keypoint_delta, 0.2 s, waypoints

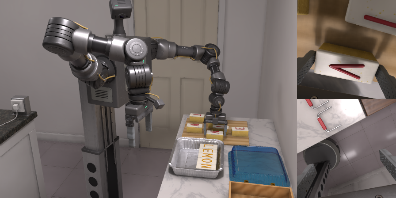R -43 513 1016, 0 100 0, -45 0 -89, 110. L 358 883 1747, 0 100 0, 97 0 -23, 103. Base. Camera 932, -1 35 94, 100 3 0

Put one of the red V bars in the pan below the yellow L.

R500500500 L500499501477500504522500492 B500500500
